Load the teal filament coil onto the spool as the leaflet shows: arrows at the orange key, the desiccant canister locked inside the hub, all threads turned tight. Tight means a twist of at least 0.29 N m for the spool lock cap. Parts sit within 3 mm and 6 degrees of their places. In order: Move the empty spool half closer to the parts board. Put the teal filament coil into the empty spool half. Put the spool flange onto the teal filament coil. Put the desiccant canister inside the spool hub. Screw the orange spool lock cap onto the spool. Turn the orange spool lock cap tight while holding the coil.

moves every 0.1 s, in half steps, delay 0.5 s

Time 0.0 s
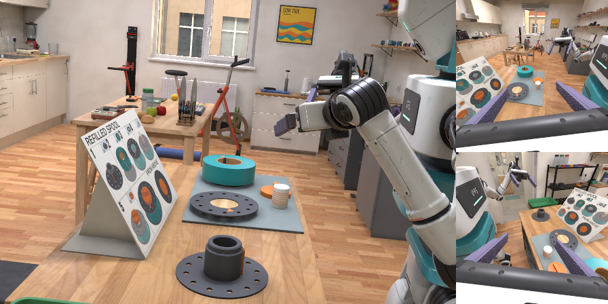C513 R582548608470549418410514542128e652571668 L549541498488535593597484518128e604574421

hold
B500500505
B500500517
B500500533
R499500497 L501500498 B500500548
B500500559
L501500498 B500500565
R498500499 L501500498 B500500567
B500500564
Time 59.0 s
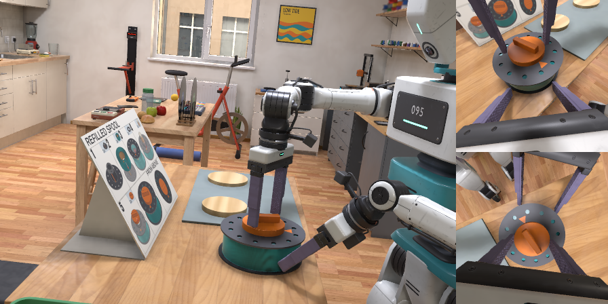C513 R532600509500600500453499412096e553535581 L551616494447575541561500579108e637574412

R500500500500494500471
hold
hold
hold
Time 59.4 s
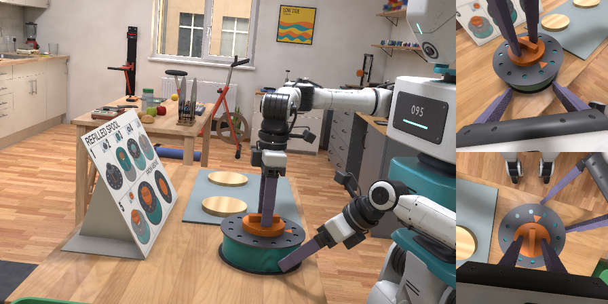C513 R532601509500600500510500401039e553535581 L551616494447575541561500579108e637574412

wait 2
R498500499500514500500
R498500499500530500500
R498500499500552500500
R500500500500574500500
R500500500500590500500
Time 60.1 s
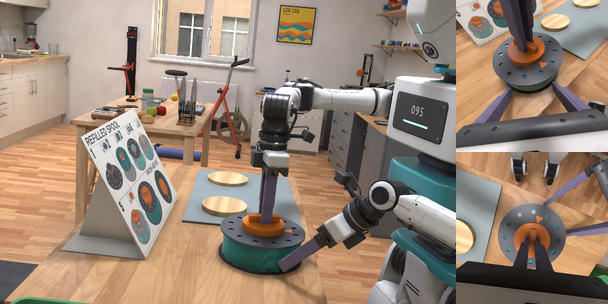C513 R532601509500600500516500401015e553535581 L551616494447575541561500579108e637574412

R499500502500596500500
R499500502500598500500
R499500502500600500500
R499500502501600498500
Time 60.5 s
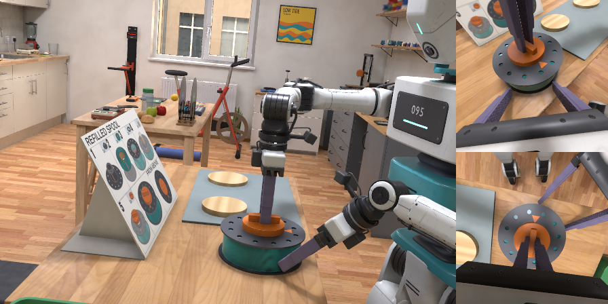C513 R532601509500600500494500400015e553535581 L551616494447575541561500579108e637574412

R501500503501598498500
R501500503500598500500
R501500503500600500500
R501500503501600498500 L498498503
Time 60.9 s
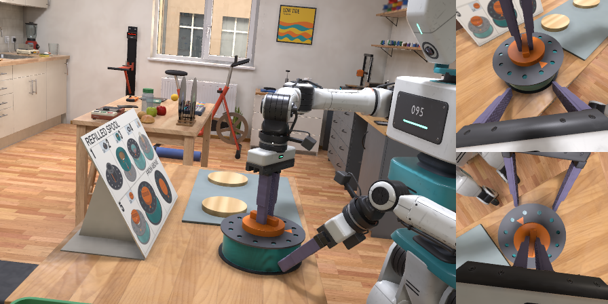C513 R532601508500600500430500429015e553535581 L551616494447575541561500579108e637574412

R502500501501598498500 L494500506
R502500501501598498500 L489500507
R503500502500600500500 L487500511
R503500502500600500500 L486500512
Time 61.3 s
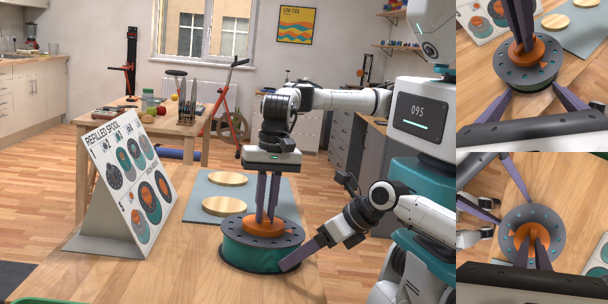C513 R532601508500600500400500497015e553535581 L550616494447575541561500579108e637574412

R502500501500598500500 L487500511
R504500498499598497500 L486498508
R506500494498598499500 L485496510
R509500493498594499500 L486496508
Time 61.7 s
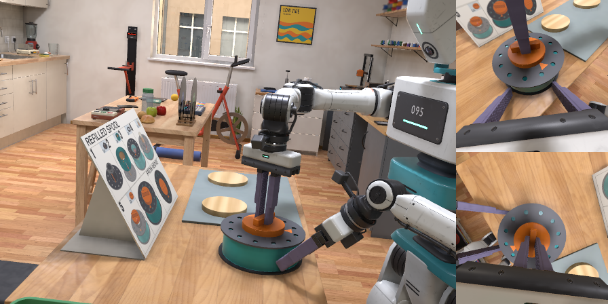C513 R532601508500600500425500566015e553536581 L549616495447575541561500579108e635574413

R510500492498590499500 L486496508
R510500492498578499500
R511500490498562499500
R511500490498550499500
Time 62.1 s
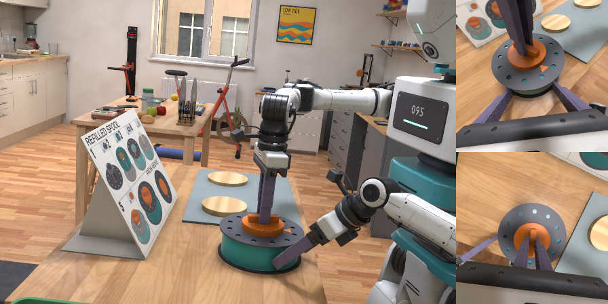C513 R531601509500600500492500600015e553536581 L547616497448575541562500579109e633576415

R511500490498540499500
R511500490498536499500
R511500490498536499500
R512500488498538499500e501510494
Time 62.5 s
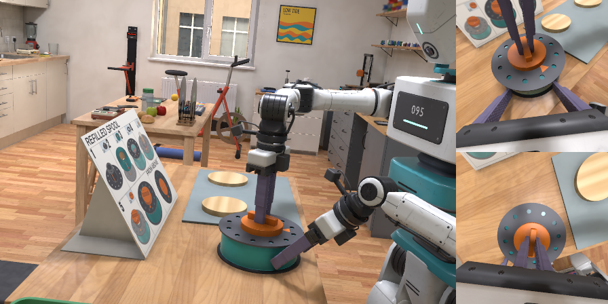C513 R531601510500600500557500582015e553536581 L547616497449576540562500579110e632576415

R512500488498540499500
R512500488498538499500
R512500488498536499500
R510500487498530499500
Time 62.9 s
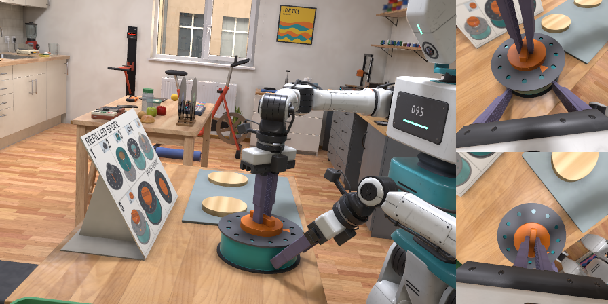C513 R531601510500600501581500559015e553536582 L547616498449576541562500578109e632576415

R510500487497522498500 L491498507502496504500
L491498507
hold
hold
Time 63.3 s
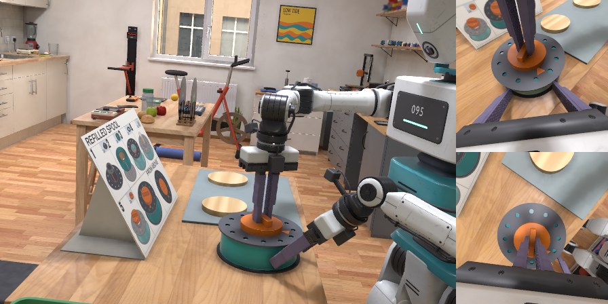C513 R531601510499600501593500536016e553537582 L547616498449575541563500578109e632576415

hold
hold
L496496502502496504503
R510500487497502498500 L503496499503496502508
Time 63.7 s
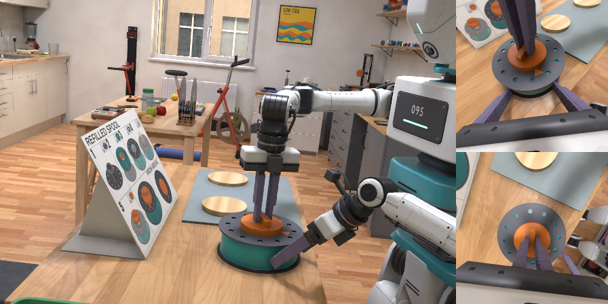C513 R531601510499600501597501523017e553538581 L547616497449575541563500578110e632576415

R509500489497498498500 L509496493
R505500491498496499500 L516500489502498501505
R500500496498496499500 L514502488
R500500496498496499535 L510500492
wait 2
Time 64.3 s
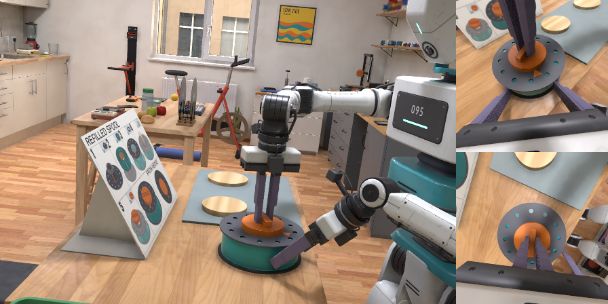C513 R532601509500600500597500523015e553538581 L547615497448575541562500579118e633576415

hold
hold
hold
R500498500
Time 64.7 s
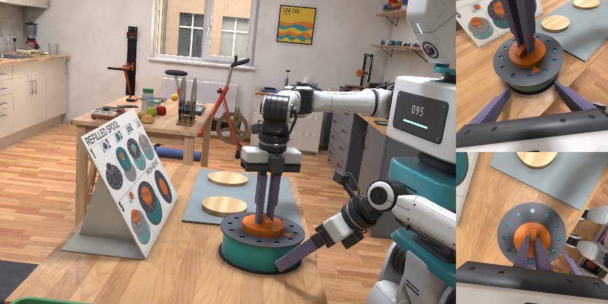C513 R532601509500600501597500525015e553538581 L550615495447574541561500579120e637574413

R500490500 L508498495
R502478501500498500503 L516492489
R506462506499496502500 L529484478498500499500
R510448511496492507517 L542474469496500495500
R524438523489478515500 L550454462491500488500
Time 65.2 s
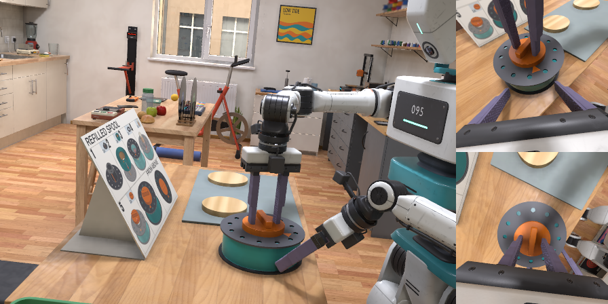C513 R532601509500600500597500526050e553538581 L550615495447574541561500579120e637574413

R540434538484466523517 L554434460485500482500
R549438547483458529500 L553418461480500474500
R553444548482456531506 L550414462478500471500
R541458536488466525500 L542426469482502475500e449462500
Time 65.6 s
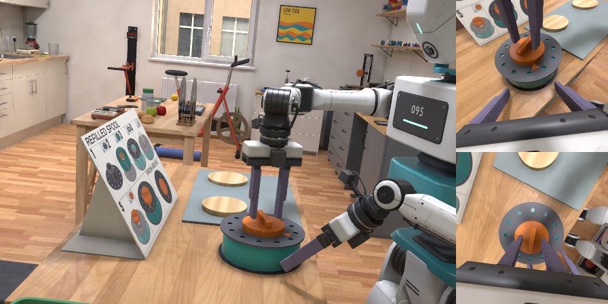C513 R533597509500600499596500527053e553535582 L553614492447575541561500579120e640571410

R525476524494478515500 L530446476486502480500e458468501
R513490510499490506500 L518470485491500488500
L506488494
L500498500499500497500
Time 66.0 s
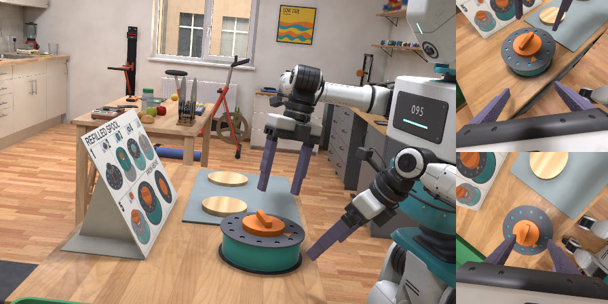C513 R541583516484598487586520547084e552530599 L565600483457584532561500579120e640560405

R500500500
R500500500 L500500500
hold
hold
